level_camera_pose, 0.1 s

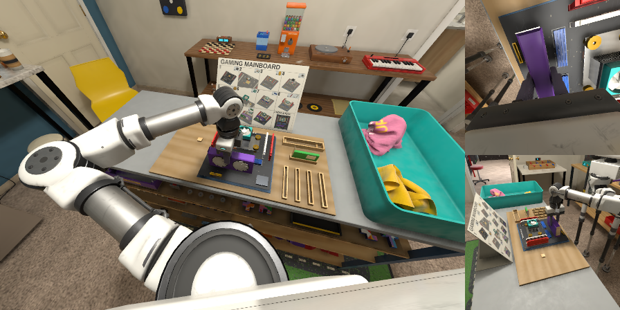R -15 449 359, -1 100 0, 24 0 97, 32. Base. Camera 1368, 0 77 63, 100 0 0
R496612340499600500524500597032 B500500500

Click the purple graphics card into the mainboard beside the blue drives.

R496612340499600500524500597047
